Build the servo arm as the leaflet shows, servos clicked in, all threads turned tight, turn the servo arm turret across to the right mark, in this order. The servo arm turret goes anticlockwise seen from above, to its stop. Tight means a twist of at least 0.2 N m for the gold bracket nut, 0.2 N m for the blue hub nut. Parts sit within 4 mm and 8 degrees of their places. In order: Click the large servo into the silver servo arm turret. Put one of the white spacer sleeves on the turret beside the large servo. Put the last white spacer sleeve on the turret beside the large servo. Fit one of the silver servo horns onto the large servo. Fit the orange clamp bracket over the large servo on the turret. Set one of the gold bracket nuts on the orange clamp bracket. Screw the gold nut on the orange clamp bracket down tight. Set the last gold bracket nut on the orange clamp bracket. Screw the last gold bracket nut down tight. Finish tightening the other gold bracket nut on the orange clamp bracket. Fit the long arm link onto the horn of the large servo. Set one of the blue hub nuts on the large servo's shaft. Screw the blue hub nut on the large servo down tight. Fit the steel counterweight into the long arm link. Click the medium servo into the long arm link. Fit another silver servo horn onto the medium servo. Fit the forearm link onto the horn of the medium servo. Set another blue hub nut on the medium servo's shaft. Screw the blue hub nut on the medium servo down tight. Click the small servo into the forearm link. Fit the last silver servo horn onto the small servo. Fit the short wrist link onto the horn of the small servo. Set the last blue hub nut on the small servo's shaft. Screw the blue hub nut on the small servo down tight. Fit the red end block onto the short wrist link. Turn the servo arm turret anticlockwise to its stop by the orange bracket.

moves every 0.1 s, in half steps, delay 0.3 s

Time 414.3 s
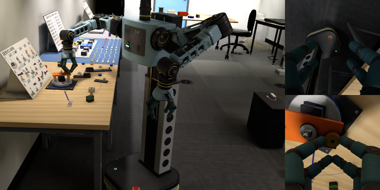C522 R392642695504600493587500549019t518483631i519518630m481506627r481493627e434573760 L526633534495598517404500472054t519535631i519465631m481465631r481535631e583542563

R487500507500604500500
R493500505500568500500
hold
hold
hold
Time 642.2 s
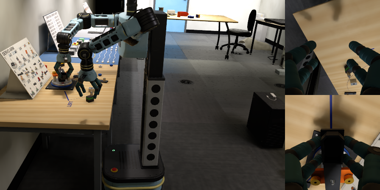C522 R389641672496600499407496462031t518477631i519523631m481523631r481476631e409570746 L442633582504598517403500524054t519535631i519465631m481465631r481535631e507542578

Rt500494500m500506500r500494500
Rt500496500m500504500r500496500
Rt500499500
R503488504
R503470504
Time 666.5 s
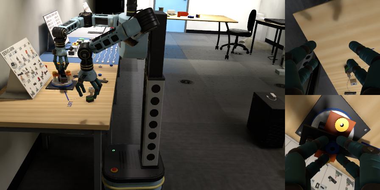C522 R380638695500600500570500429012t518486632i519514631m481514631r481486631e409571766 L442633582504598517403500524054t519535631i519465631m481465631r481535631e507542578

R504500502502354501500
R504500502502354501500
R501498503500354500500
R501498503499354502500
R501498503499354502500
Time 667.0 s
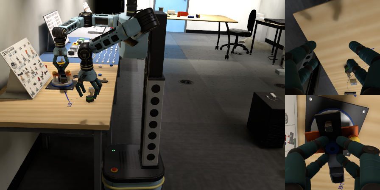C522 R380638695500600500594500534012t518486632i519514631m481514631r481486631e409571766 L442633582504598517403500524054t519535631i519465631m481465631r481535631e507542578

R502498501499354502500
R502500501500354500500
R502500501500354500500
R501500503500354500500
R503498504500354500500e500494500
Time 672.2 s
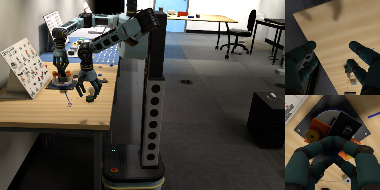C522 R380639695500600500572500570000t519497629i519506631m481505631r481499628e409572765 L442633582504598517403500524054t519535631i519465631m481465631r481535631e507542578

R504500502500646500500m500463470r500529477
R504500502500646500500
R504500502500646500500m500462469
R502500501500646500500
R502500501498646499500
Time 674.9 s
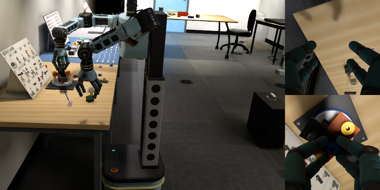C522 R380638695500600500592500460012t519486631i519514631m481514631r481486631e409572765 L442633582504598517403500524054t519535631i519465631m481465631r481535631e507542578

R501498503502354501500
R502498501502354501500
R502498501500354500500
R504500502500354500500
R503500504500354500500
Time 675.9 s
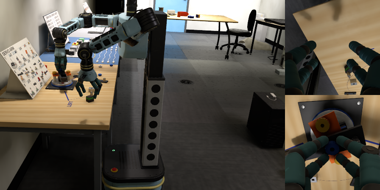C522 R380639695500600500492500600012t519486631i519514631m481514631r481486631e409572766 L442633582504598517403500524054t519535631i519465631m481465631r481535631e507542578

R502500501500354500500
R501500503500356500500
R503498504500356500500
R503498504500354500500
R503498504500360500500
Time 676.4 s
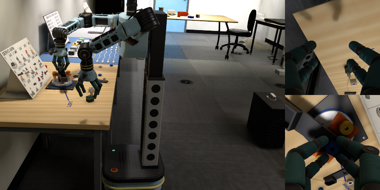C522 R380639695500600500410500544012t519486631i519514631m481514631r481486631e409572766 L442633582504598517403500524054t519535631i519465631m481465631r481535631e507542578

R501500503500378500500
R502500501500406500500
R502502501500442500500
R502504501
hold
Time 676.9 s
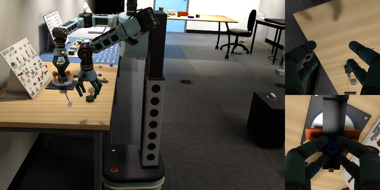C522 R380638695500600500409500458012t519486631i519514631m481514631r481486631e409572766 L442633582504598517403500524054t519535631i519465631m481465631r481535631e507542578

hold
hold
Rt500503500i500496500m500496500r500503500
Rt500505500i500495500m500494500r500505500
R503498504t500505500i500495500r500505500
Rt500505500i500495500m500494500r500505500
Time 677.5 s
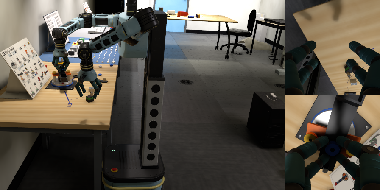C522 R380639695500600500422500437012t519486631i519514631m481514631r481486631e409572766 L442633582504598517403500524054t519535631i519465631m481465631r481535631e507542578

Rt500505500i500495500m500495500r500505500
Rt500505500i500495500r500505500
Rt500507497i500488495m500488494r500511495
Rt500515492i500477487m500476486r500522487
R503500504500502500500t500521488i500469479m500468479r500530480
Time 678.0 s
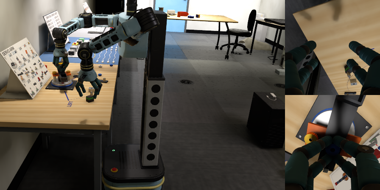C522 R380639695500600500422500437000t519493631i519508632m481507632r481492631e409572766 L442633582504598517403500524054t519535631i519465631m481465631r481535631e507542578

R503500504499522502500t500520488i500469479
R503498504499550502500m500471480r500528481
R501498503500586500500t499516491i500473482m500472481r500526483
R501500503500616500500
R501500503500634500500t499518489i500469478m500469478r500529480e498494495
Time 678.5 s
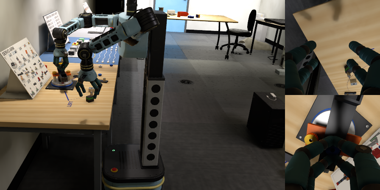C522 R380639695500600500419500442000t520498629i519504630m481504631r481496630e409572766 L442633582504598517403500524054t519535631i519465631m481465631r481535631e507542578

R501500503500642500500t499521486i500466474m500466473r500532476
R503500504499644502500t499523484i500463470m500463469r500535472
R501500503497646501500i500463469
R503500504497646501500
R501500503498646499500
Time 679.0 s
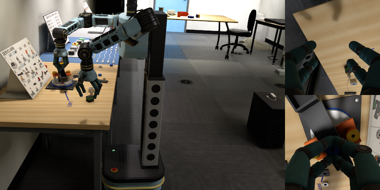C522 R380639695500600500401500511000t519497630i519505631m481504631r481497630e409572766 L442633582504598517403500524054t519535631i519465631m481465631r481535631e507542578

R501500503500646500500
R501500503500646500500m500462468
R503500504500646500500
R503500504500646500500
R503500504500646500500
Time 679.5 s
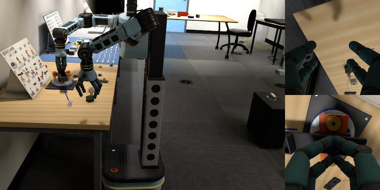C522 R380639695500600500467500595000t519497629i519506632m481504632r481499629e409572766 L442633582504598517403500524054t519535631i519465631m481465631r481535631e507542578

R501500503500646500500
R501500503499646502500
R503500504499646502500e499494497
R503500504497646501500
R503500504498646499500
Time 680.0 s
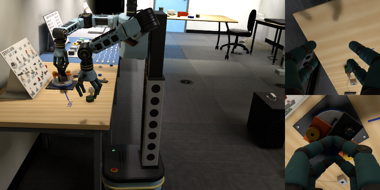C522 R380639695500600500564500577000t519497629i519506632m481506632r481499629e409573766 L442633582504598517403500524054t519535631i519465631m481465631r481535631e507542578

R503498504498646499500m500459466r500532474
R503498504498646499500
R503500504500646500500
R503500504500646500500
R503500504498646499500
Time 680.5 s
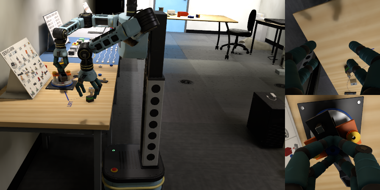C522 R380639695500600500599500484000t519497629i519506632m481507633r481499629e409572766 L442633582504598517403500524054t519535631i519465631m481465631r481535631e507542578

R504500502498646499500
R502500501498632499500
R502498501500612500500
R502498501500576500500
R501498503500542500500
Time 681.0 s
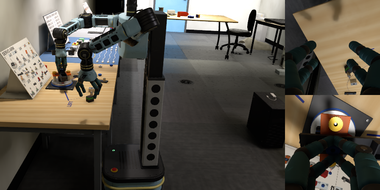C522 R380639696500600500538500407000t519497629i519506632m481507633r481499629e409573766 L442633582504598517403500524054t519535631i519465631m481465631r481535631e507542578

Rt499522485i500463470m500460468r500531475
Rt499517490i500469479m500467477r500524483
Ri500470480m500468478r500523484
hold
Rt499516491i500471480r500521486
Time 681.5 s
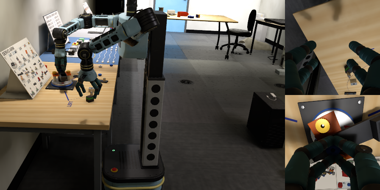C522 R380639696500600500496500400000t519497629i519506632m481507633r481499629e409573766 L442633582504598517403500524054t519535631i519465631m481465631r481535631e507542578

R504498502t499510494i500478486m500477485r500514491
R504498502499496502500t499498499i500494495m500493494r500498499
R502498501499472502500t499490501i500506499m500505498r500487503
R502498501500444500500t499490502i500508500m500507499r500486504
R504498502500408500500t500493502m500509501r500486504e499494497
R504500502500380500500i500505501
R501500503500364500500i500502500m500502500r500497500
R501500503500356500500
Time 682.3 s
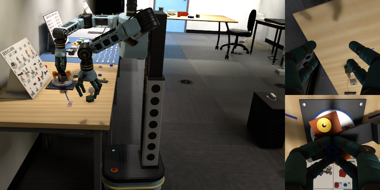C522 R380639695499600500508500400005t518489630i519510631m481509630r481492629e409573766 L442633582504598517403500524054t519535631i519465631m481465631r481535631e507542578

R501500503502354501500r500501500
R502500501502354501500
R504498502502354501500
R502498501500354500500
R501498503500354500500
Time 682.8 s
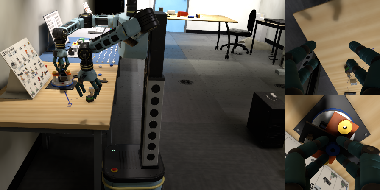C522 R380639696500600500584500446012t519486631i519514631m481514631r481485631e409573766 L442633582504598517403500524054t519535631i519465631m481465631r481535631e507542578

R501500503500354500500
R503500504500356500500
R504500502500356500500
R504498502500354500500
R502498501499354502500e500492500
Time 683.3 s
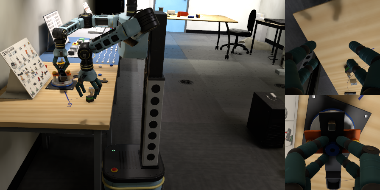C522 R380639695500600500594500535012t519486631i519514631m481514631r481486631e409573766 L442633582504598517403500524054t519535631i519465631m481465631r481535631e507542578

R501498503499354502500
R501500503499354502500
R501500503502354501500
R501498503502354501500
R501498503502354501500
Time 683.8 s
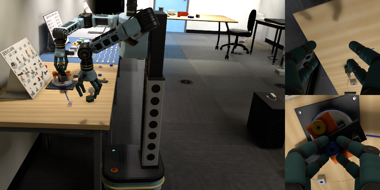C522 R380639695500600500509500600012t519486631i519514631m481514631r481486631e409572766 L442633582504598517403500524054t519535631i519465631m481465631r481535631e507542578

R502498501500354500500
R504498502500354500500
R504500502500354500500
R501500503500354500500
R501500503500358500500
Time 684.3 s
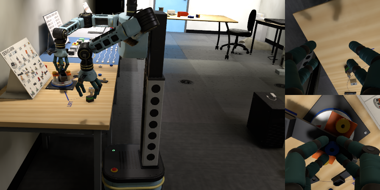C522 R380639695499600500419499559012t519486631i519514631m481514631r481486631e409572766 L442633582504598517403500524054t519535631i519465631m481465631r481535631e507542578

R501498503500374500500
R502498501500396500500
R504498502500432500500
R504500502500464500500
hold
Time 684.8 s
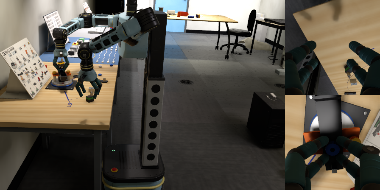C522 R380639696499600500407499463012t519486631i519514631m481514631r481486631e409572766 L442633582504598517403500524054t519535631i519465631m481465631r481535631e507542578

R501500503
hold
hold
Rt500505500i500495500m500496500r500505500
R502498501
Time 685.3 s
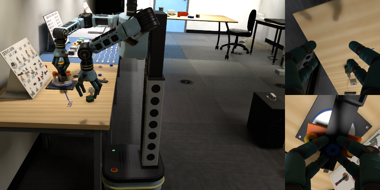C522 R380639695500600500422499437012t519486631i519514631m481514631r481486631e409573766 L442633582504598517403500524054t519535631i519465631m481465631r481535631e507542578

Rt500506500i500495500m500496500r500505500
Rt500506500i500495500m500496500r500505500
R501498503i500495500m500496500r500505500
Ri500495500m500496500r500505500
Rm500495500
Rt500512494i500484492m500485493r500516492
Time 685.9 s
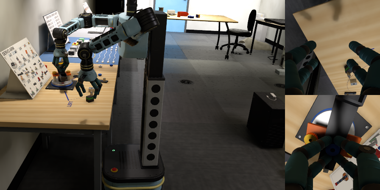C522 R380639695500600500422499437000t519493632i519509631m481510631r481491631e409573766 L442633582504598517403500524054t519535631i519465631m481465631r481535631e507542578

Rt500520489i500473483m500474484r500527483
Rt500523485i500467476m500469477r500533476
R501498503500514500500t499522485i500466474m500466474r500535473
R501498503502540501500t499524483i500464470m500464471r500537469
R501498503501576498500t499522485i500466474m500467475r500535473
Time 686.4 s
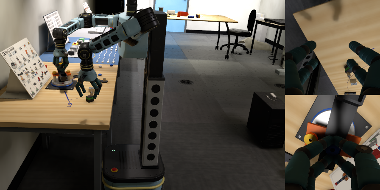C522 R380639695500600500422499437000t519495631i519506631m481506631r481495631e409572766 L442633582504598517403500524054t519535631i519465631m481465631r481535631e507542578

R501498503500608500500t499519488i500469478m500472480r500530478
R501498503500630500500t499518489i500471479m500474482r500528479e498492495
R501498503500640500500t499520487i500467475m500471478r500532475
R501498503500644500500t499523485i500464472m500469476r500535472
R504498502499646502500t499524483i500462469m500467473r500536469
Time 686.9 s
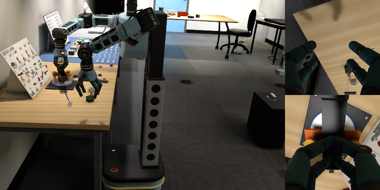C522 R380639695500600500406500467000t519498629i519505631m481503629r481496631e409573765 L442633582504598517403500524054t519535631i519465631m481465631r481535631e507542578

R504500502499646502500
R504500502499646502500r500537469
R501500503500646500500m500469475
R501498503500646500500t499524484
R501498503500646500500
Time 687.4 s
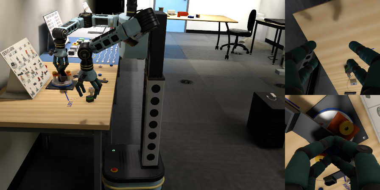C522 R380639695500600500421500562000t519498630i519506632m481501628r481496631e409572765 L442633582504598517403500524054t519535631i519465631m481465631r481535631e507542578

R502498501499646502500
R501500503499646502500
R501500503499646502500
R501500503500646500500m500471477
R501500503500646500500
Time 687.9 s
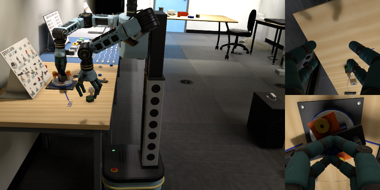C522 R380639695500600500502500600000t519498630i519506632m481500627r481495632e409572765 L442633582504598517403500524054t519535631i519465631m481465631r481535631e507542578

R501500503500646500500e498496492
R501500503500646500500
R501500503500646500500r500540467
R501498503500646500500
R501500503500646500500
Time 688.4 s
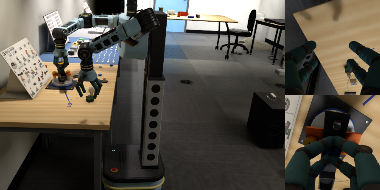C522 R380639695500600500587500550000t519498630i519506632m481500627r481493632e409573766 L442633582504598517403500524054t519535631i519465631m481465631r481535631e507542578

R501500503500646500500
R501500503500646500500
R501498503500646500500
R501498503500636500500
R503498504499620502500
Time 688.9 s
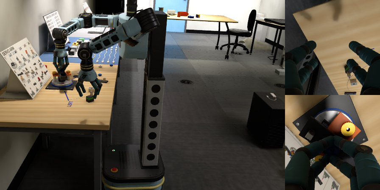C522 R380640695500600500582500442000t519498630i519506632m481500627r481493633e409572765 L442633582504598517403500524054t519535631i519465631m481465631r481535631e507542578

R503500504499588502500
R503500504500552500500
hold
Rt500518489i500467476m500477484r500535474
Rt500515491i500469479m500480487r500532478
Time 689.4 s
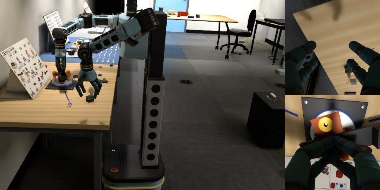C522 R380639695500600500505500400000t519499629i519506632m481500627r481493633e409573766 L442633582504598517403500524054t519535631i519465631m481465631r481535631e507542578

Ri500469479
Rr500532478
R501498503t499509495i500477486m500487493r500524485
R501498503500496500500t499497500i500493494m500502500r500507494
R501498503500472500500t499488502i500504498m500513503r500496498
R501500503500444500500t500488502i500506499m500514504r500495498
R502500501500408500500i500505500
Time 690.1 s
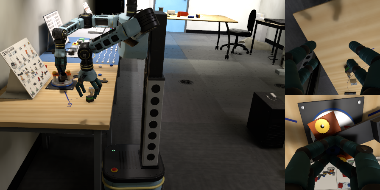C522 R380640695500600501495501400000t519499629i519508632m481500627r481492633e409573765 L442633582504598517403500524054t519535631i519465631m481465631r481535631e507542578

R502500501500380500500t500496501m500507502e498494495
R502498501500364500500m500502500
R504498502500356500500m500501500
R504498502500354500500
R504500502500354500500
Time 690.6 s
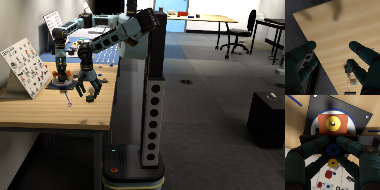C522 R380640696500600501546501411012t519486631i519514631m481514631r481487631e409573765 L442633582504598517403500524054t519535631i519465631m481465631r481535631e507542578

R501500503500354500500
R501498503500354500500
R501498503500354500500
R502498501500354500500
R502500501500354500500
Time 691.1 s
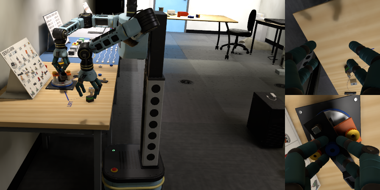C522 R380640695500600500600500494012t519486631i519514631m481514631r481486631e409572765 L442633582504598517403500524054t519535631i519465631m481465631r481535631e507543578

R502500501500354500500
R501500503500354500500
R501498503500356500500e498494495
R503498504500356500500
R504498502500354500500
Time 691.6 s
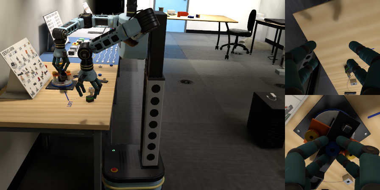C522 R380640695500600500556500583012t519486631i519514631m481514631r481486631e409573765 L442633582504598517403500524054t519535631i519465631m481465631r481535631e507543578

R504500502500354500500
R501500503500354500500
R501498503500354500500
R501498503500354500500
R501498503500354500500
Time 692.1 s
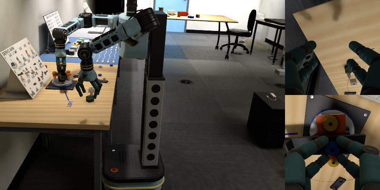C522 R380640695500600500459499591012t519486631i519514631m481514631r481486631e409572765 L442633582504598517403500524054t519535631i519465631m481465631r481535631e507542578

R502500501501354498500
R502500501501354498500
R502498501501358498500
R504498502500372500500
R503498504500394500500
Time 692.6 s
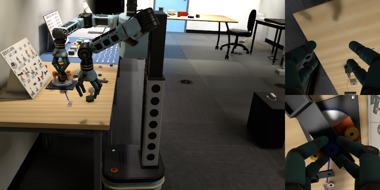C522 R380640695500600501401500511012t519486631i519514631m481514631r481486631e409572765 L442633582504598517403500524054t519535631i519465631m481465631r481535631e507542578

R503500504500432500500
R501500503500464500500
hold
hold
hold
